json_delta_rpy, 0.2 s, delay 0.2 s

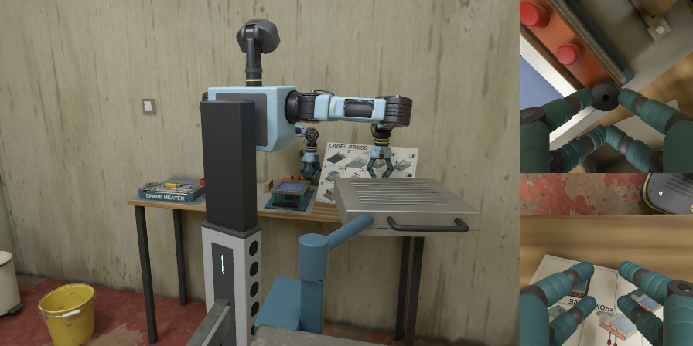R 406 -381 1030, 0 0 -100, -35 94 0, 21, tips 19 -18 131, 19 18 131, -19 18 131, -19 -18 131. L 520 1 947, 0 0 -100, 94 -35 0, 18, tips 19 17 130, 19 -18 130, -19 -5 126, -19 5 126. Base. Camera -1067 -851 1426, 78 58 -25, 59 -81 -2

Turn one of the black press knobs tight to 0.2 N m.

{"left": {"position": {"x": -3.1, "y": 7.0, "z": 0.0}, "rotation": {"roll": 0.0, "pitch": 0.1, "yaw": -23.3}, "grip": 0.03}}
